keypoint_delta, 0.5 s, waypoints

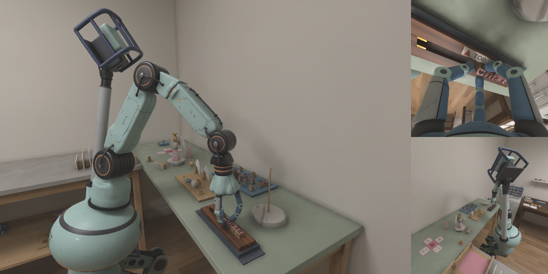R 59 407 609, 4 99 -10, 47 -11 -88, 24, tips 0 -20 147, 17 10 147, -17 10 146. Base. Camera 458, 0 22 98, 100 2 0

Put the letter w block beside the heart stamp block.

R511456553549498498554485493t500498500i501501500m498501500 B500500500
